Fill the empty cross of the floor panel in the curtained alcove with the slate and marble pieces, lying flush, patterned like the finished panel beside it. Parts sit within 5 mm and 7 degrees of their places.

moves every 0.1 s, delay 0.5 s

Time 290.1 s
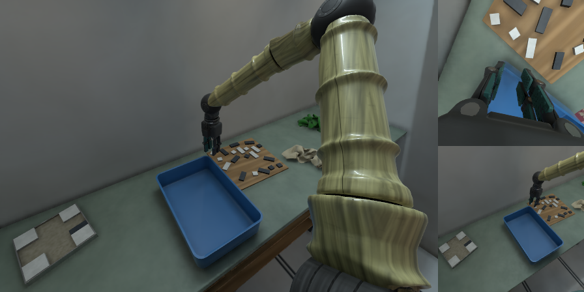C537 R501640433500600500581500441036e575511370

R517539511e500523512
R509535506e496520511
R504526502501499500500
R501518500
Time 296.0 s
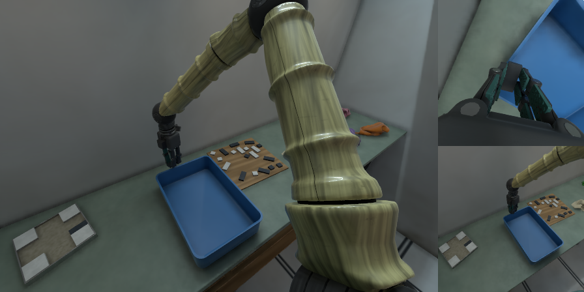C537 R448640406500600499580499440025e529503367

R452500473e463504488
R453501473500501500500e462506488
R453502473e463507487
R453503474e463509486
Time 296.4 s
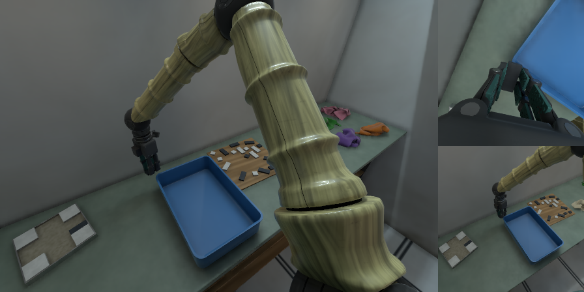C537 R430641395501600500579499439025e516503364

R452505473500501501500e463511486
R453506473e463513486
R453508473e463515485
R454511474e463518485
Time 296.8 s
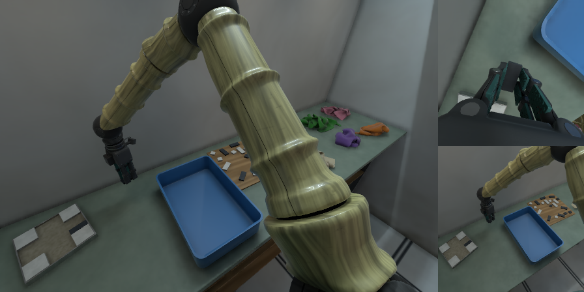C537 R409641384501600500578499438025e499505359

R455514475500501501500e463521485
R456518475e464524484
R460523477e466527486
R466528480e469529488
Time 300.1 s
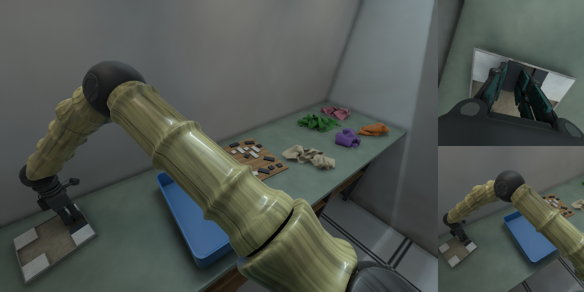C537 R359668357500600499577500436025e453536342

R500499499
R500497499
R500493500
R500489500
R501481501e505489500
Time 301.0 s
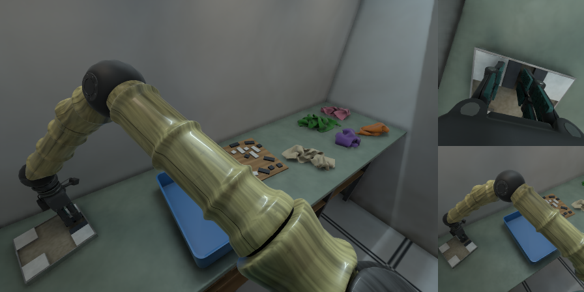C537 R359666357500600499577500436035e453534342

R526461524499498499500e531474512
R532470529499498499500e534480517
R536479532500498500500e535483519
R539486533500498500500e535486519
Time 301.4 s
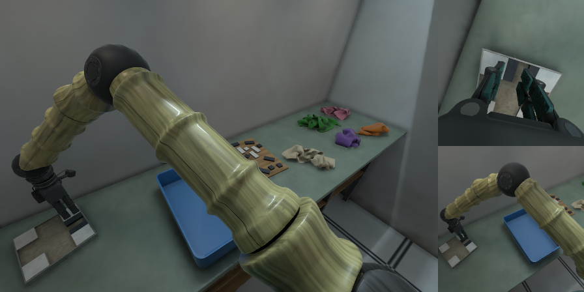C537 R360655358500600501577501436035e457527342

R541492533500498499500e534490519
R543497533500498499500e534493518
R543499532500498499500e534494517
R544500531500498500500e535494517
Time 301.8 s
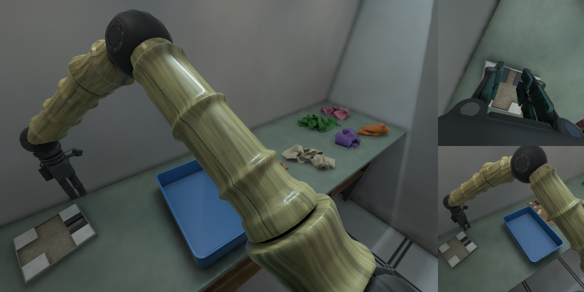C537 R373638369500600500579500439035e474514349

R544500530500498500500e535495516
R545500529500498499500e535496515
R545500528500498499500e536496513
R546499527500498500500e537496512
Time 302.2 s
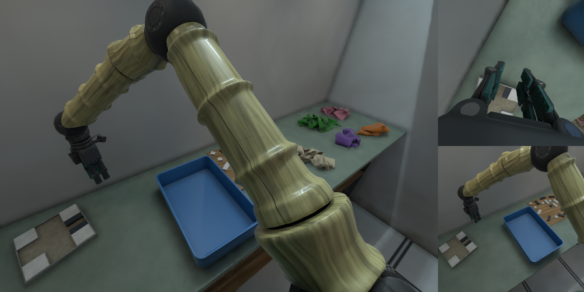C537 R391635384500600500581500442035e490510357

R547499526e538497511
R548500525500498499500e538498510
R547500525500498499500e538499509
R547500523500498499500e539499508
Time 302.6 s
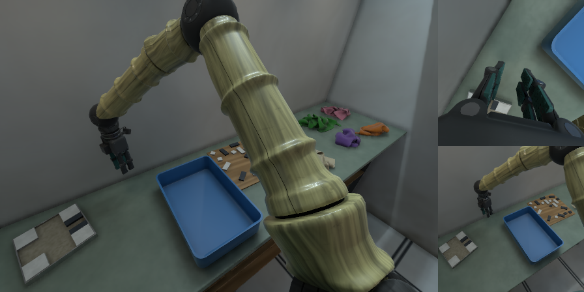C537 R410635397500600500583500444035e506508364

R549500522501498500500e539499506
R550499521501498500500e540499505
R550499520500498499500e540500504
R549500519e539501503
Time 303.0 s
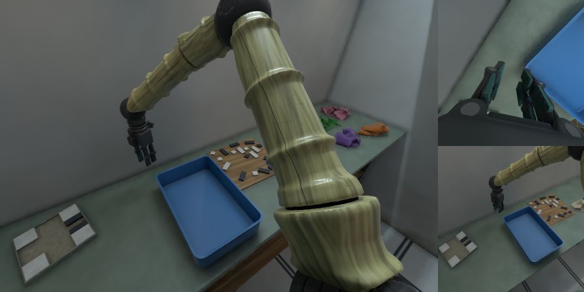C537 R428635407500600500584500446035e518507367

R550500518500498499500e540502501
R550499517e540502500
R551500515500498500500e540502499
R551500514500498500500e541503497
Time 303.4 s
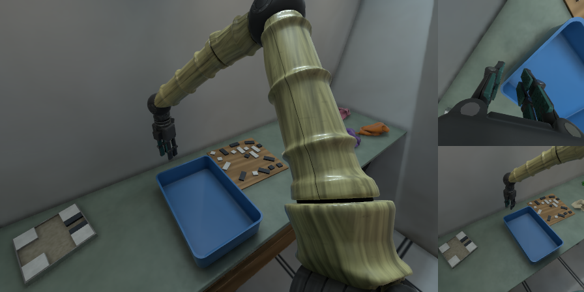C537 R452635418499600500586501449035e541507371

R551500513500498499500e541504496
R552502513500498499500e540506495
R551506512e538507495
R545517509500498499500e531512499
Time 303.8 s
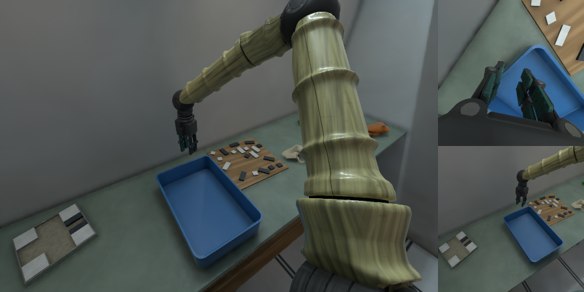C537 R471635425500600500587500451035e554508371

R537531507e521516504
R528542505500498499500e510520509
R517546503e501521512
R510543501501498500500e495520513
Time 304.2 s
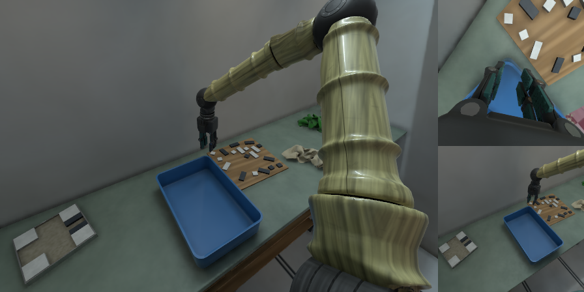C537 R494635431500600500589500454035e573510369

R505536500e493517511
R502526500e493514509
R500518500500499500500
R499511500
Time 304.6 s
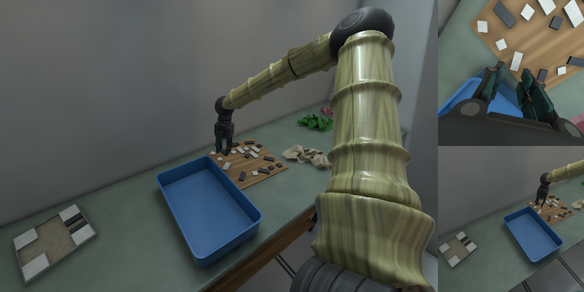C537 R512650435500600499590500457035e583519372

R500507499
hold
hold
hold
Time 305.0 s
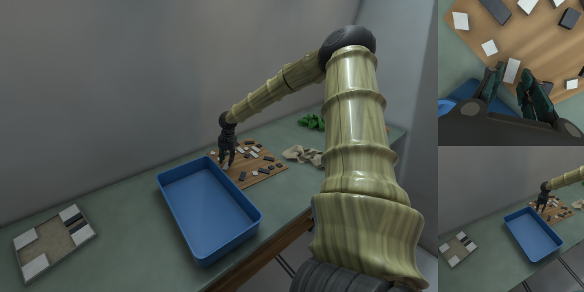C537 R514665435500600500591500458035e580526376

hold
hold
R499500499
hold
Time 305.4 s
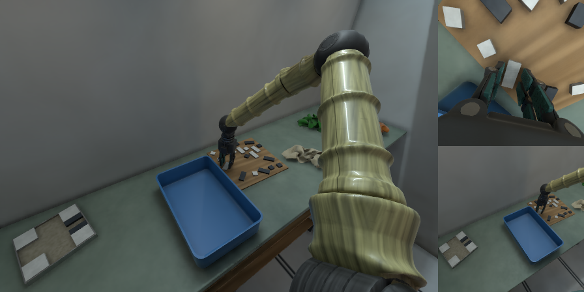C537 R514667435500600500591500459035e580527377

R499499499
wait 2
R500502500
R500505500
R500506500
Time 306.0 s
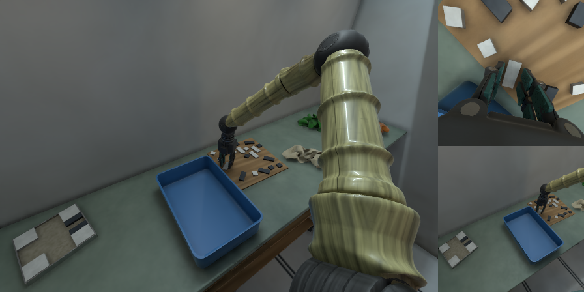C537 R514668435500600500591500459035e579527377

R499506500
R499504499
R500502499
R500501499
R500500499500500500485
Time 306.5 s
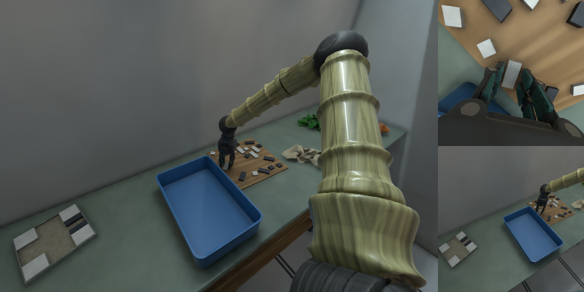C537 R514669435500600500591500459035e579527378

hold
hold
hold
hold
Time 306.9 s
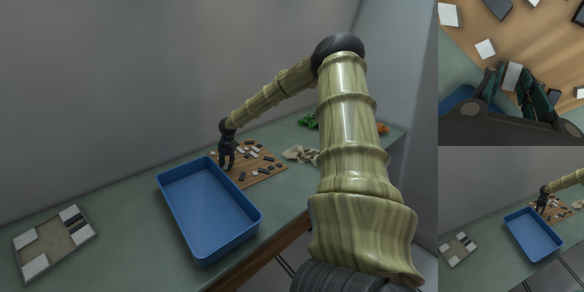C537 R514671435500600500591500459035e578528378

R499500500500500500494
hold
hold
R500494499
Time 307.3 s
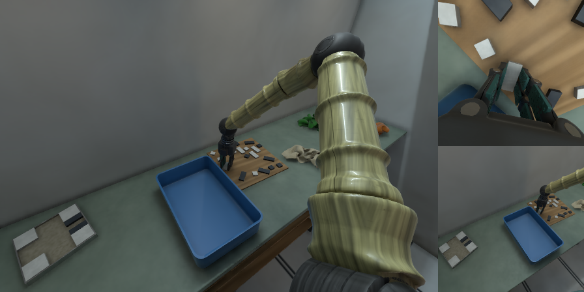C537 R514671435500600500591500459025e578528378

R500486499e506494495
R499475499500501500500e508489492
R498465499e509483489
R495455497500502499500e509477486
R490450494500502499500e507475484
R483450490500502500500e501473484
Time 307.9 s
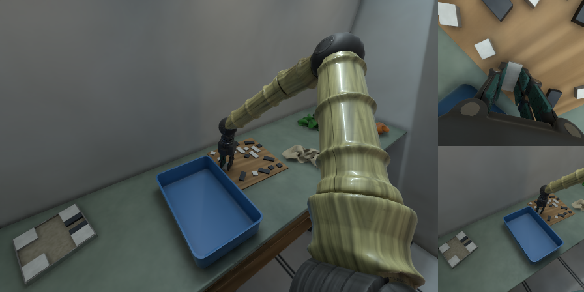C537 R514670435500600500591500459025e578527378

R475454486500502500500e494474486
R465466481500502499500e482478492
R457480476499502500500
R453491474499502500500
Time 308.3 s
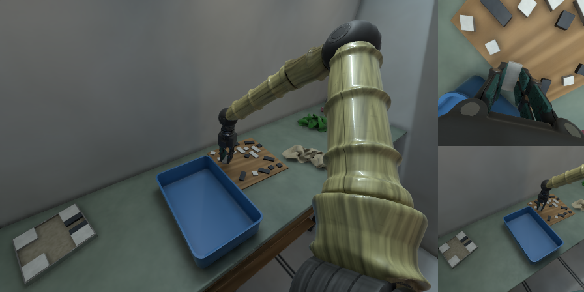C537 R513653434500600500590500457025e583518371

R452497473500502500500e463488501
R451499473500502500500e463491501
R452500473500502501500e462493500
R452500473500502501500e461493499
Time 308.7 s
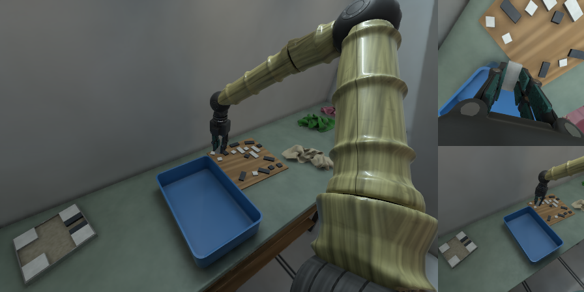C537 R500636428500600500589500454025e576507367

R452500473500502501500e460494498
R452500473499502501500e460495497
R452499473499502501500e460496496
R452499474500502500500e459496495
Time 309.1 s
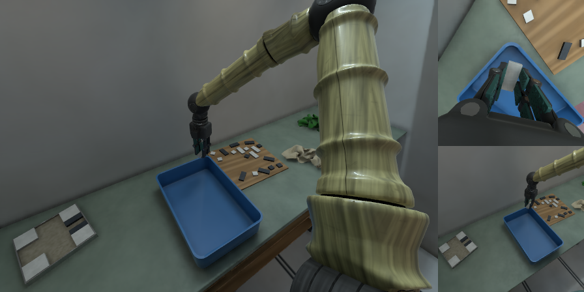C537 R480635416501600500587499451025e559503367

R452500473500502500500e459498494
R452500473500502501500e460499493
R452500473500502501500e459500492
R452500474500502501500e459501491
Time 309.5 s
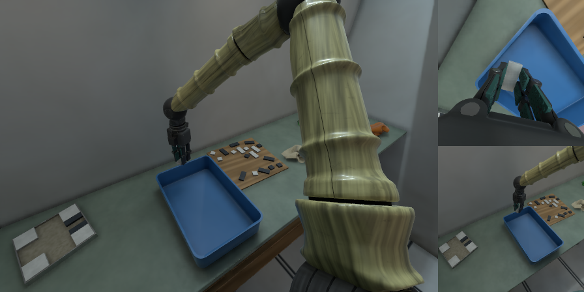C537 R462635406500600500586500449025e545500366

R452502473500502500500e459503491
R452503473500502500500e459505490
R452503473500502501500e460506488
R452504474500502501500e460508488
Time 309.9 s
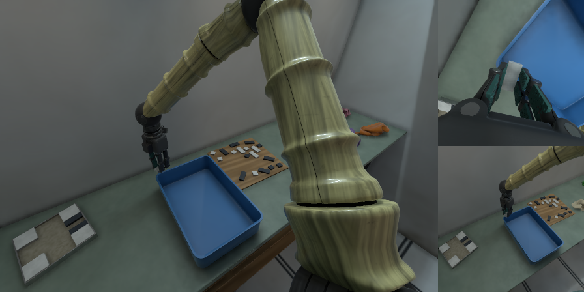C537 R438635393500600500584500446025e522499362

R453506474500502501500e460510488
R453508474500502501500e460511487
R453510473500502500500e460514486
R453511474500502500500
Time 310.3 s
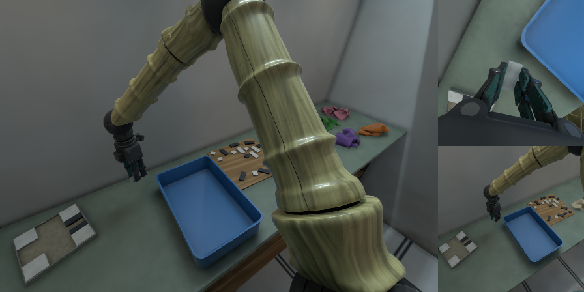C537 R417636381501600500582499443025e504501357

R455514474500502501500
R456518475500502501500e462521486
R458522477500502501500e463526488
R462528480500502501500e465528488
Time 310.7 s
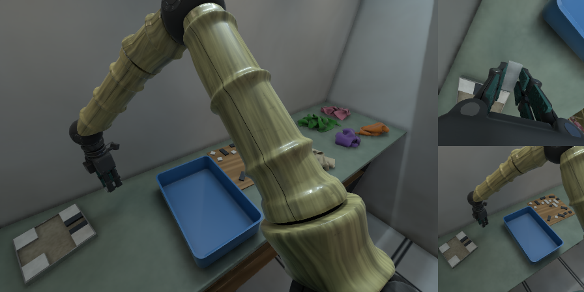C537 R397639370501600500580499441025e486506352

R468532483e468529489
R479531488501501501500e476525493
R488528493
R495522497500501501500
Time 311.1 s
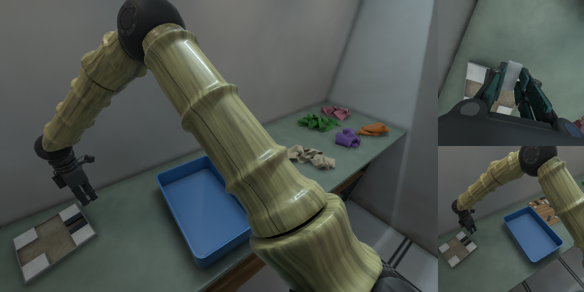C537 R379645360501600500579499438025e472513347

R498516499
R500509500500501500500
R501504500
R500501500
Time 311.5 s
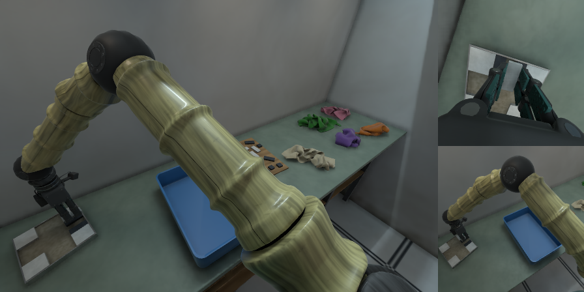C537 R365659352500600500577500437025e457527342

hold
hold
hold
hold
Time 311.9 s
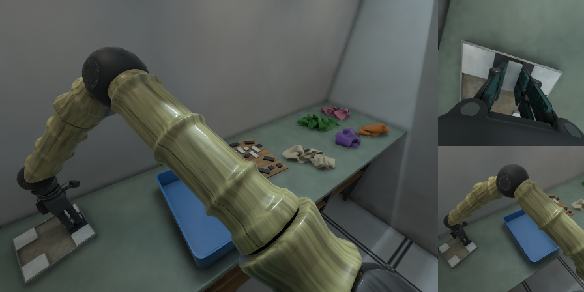C537 R364665351500600500577500436025e455530341

hold
R501500501
hold
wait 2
R500501499
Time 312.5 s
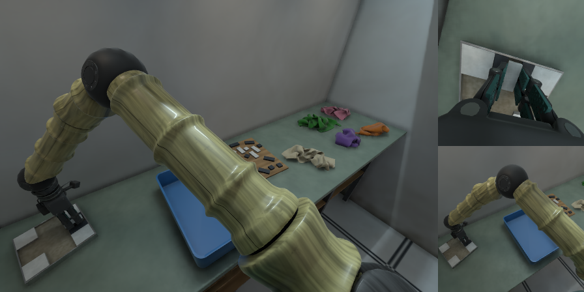C537 R364666351500600500576500436025e455530341

R500503499
R500504500
R500503500
R501502500
R501501501
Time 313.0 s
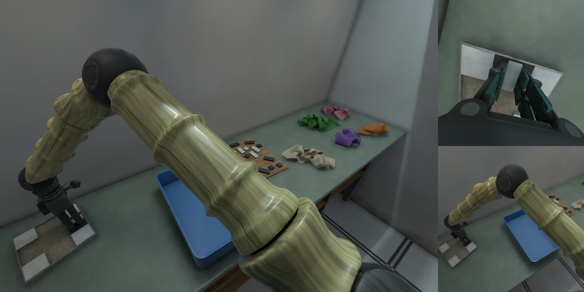C537 R364666352500600500576500435025e455530342

hold
R500501500
hold
hold
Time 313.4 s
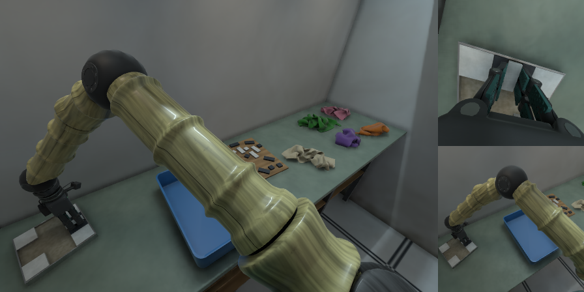C537 R364668352500600500576500436025e455531342

R500500499500500500510
hold
R500499500
R500498500
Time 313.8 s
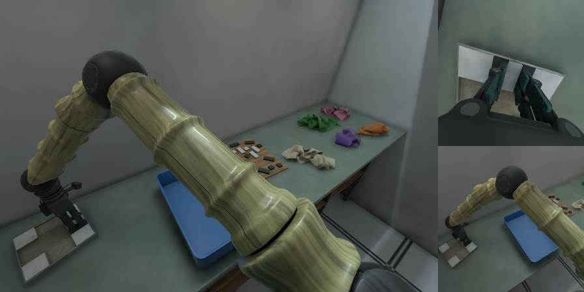C537 R364668352500600500576500436025e455531342

R500496500
R501491500500499500500
R502485502500497500500
R505477506500495500500e513487507
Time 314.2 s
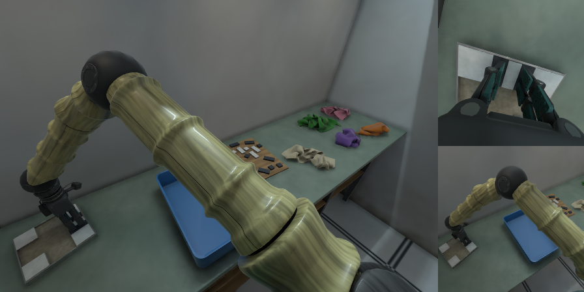C537 R364668352500600500576500436035e455531342

R510472510500494500500e519483510
R519469519500492500500e527480514
R528469527500491500500e534479518
R534473533500490500500e538482522
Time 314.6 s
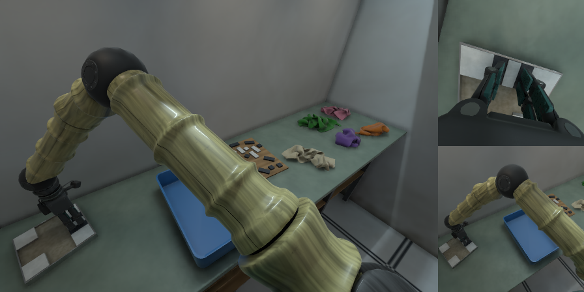C537 R364665352500600500577500436035e455530341

R536479535500490500500e538486523
R537485535500490499500e537490523
R537487536500490499500e538492522
R538490536500490499500e538496522
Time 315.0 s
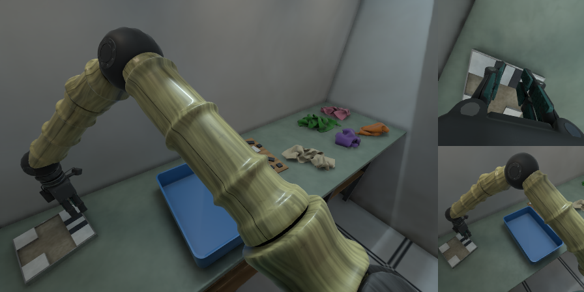C537 R372651360500600500584500446035e467520348

R540493536500490499500
R540494536500490500500
R540495535500490500500e539500519
R540496535500490499500e539503519
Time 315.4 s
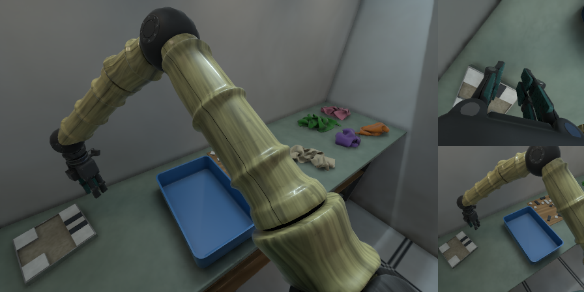C537 R388644375500600500592500460035e484515357

R541497535500490499500e539504517
R541498535500490500500e538504515
R541499534500490500500e538505514
R542500534500490499500e538506513
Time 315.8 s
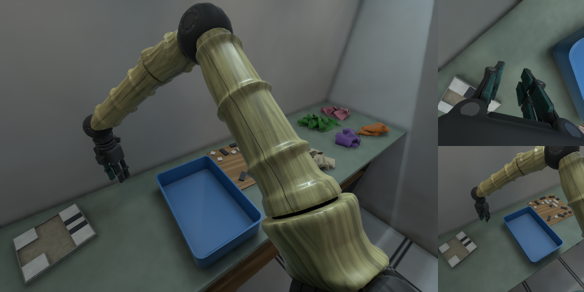C537 R405641391499600500597500475035e501514366

R542500533501491499500e537508512
R542500533501490500500
R542500532500490500500
R543500532500490499500e536509508
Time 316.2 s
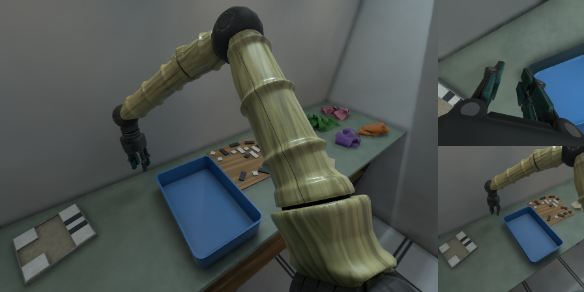C537 R423640407499600500599500490035e519516373

R543501532500490499500e537511508
R543501532500490500500e535511506
R544502531501490500500e535510504
R544503530501490500500e533512504
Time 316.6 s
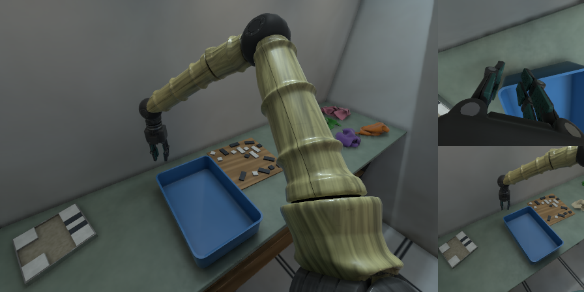C537 R442640421499600500600501505035e535519378

R543504530500490499500e531514504
R544506530500490499500e528515504
R544507530501490500500e529514502
R544509529501490500500e527515502
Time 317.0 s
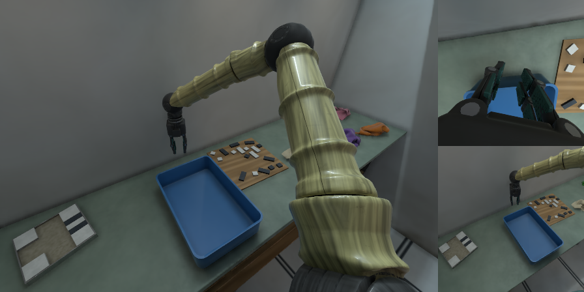C537 R458641433500600499598501518035e547523380

R544511527500490499500e525517502
R543515527500491499500e523520503
R541520526501491500500
R538524523501490500500
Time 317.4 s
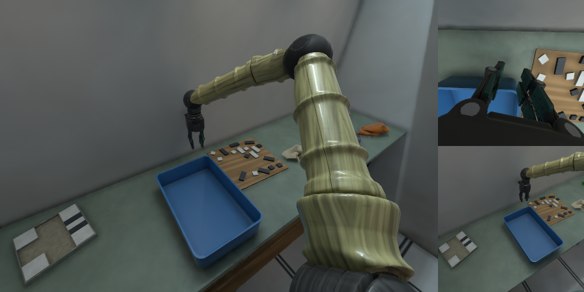C537 R480643448500600500594501535035e565531382

R532527519501491500500
R522528513501493499500
R513527508501494499500e502518504
R506521504501495500500
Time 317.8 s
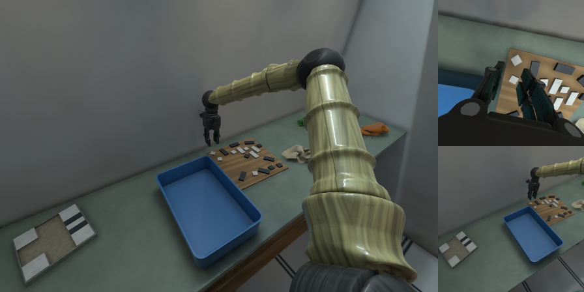C537 R499650460500600499588501548035e575539383

R503515501500497500500
R501508499
R499504499
hold
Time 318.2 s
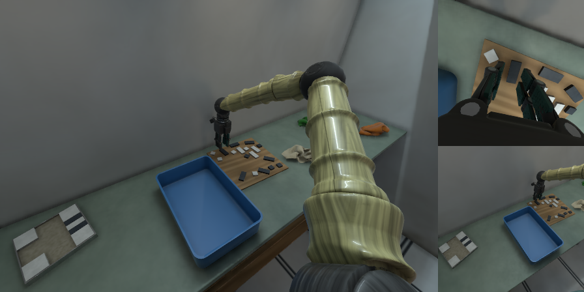C537 R509661466500600500582500558035e577546385

hold
hold
hold
hold
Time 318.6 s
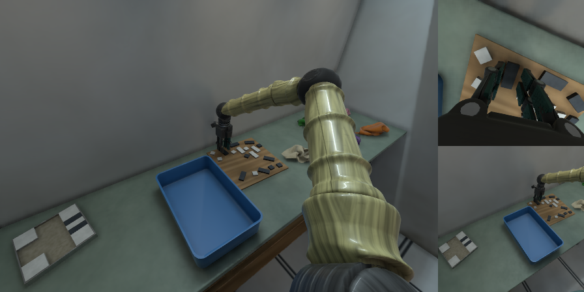C537 R510667467500600500579500561035e577550386

R499499499
hold
R499499499
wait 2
R500502499500499500500
R500505499
R500506499
R499505499
R499504499
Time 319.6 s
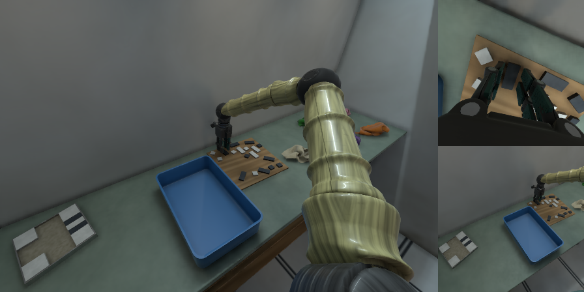C537 R510667467500600500580500561035e577550386

R499502500
R500501500
hold
R500499499500500500485
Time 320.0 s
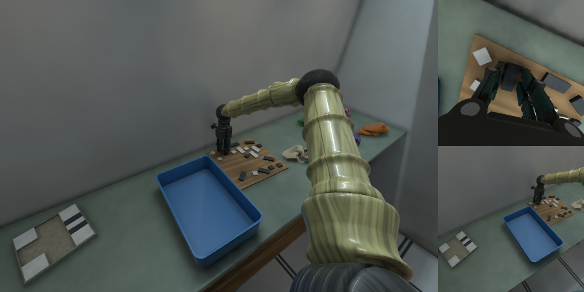C537 R510670467500600500579500561035e576551386

R499499499
hold
hold
hold
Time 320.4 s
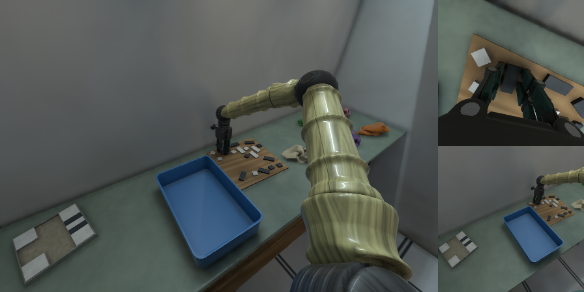C537 R510671467500600500579500561035e576552387

R500500499500500500494
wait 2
R500493500
R499486499
R495476497
R490468494501499500500e505485495
R480463489e500482496
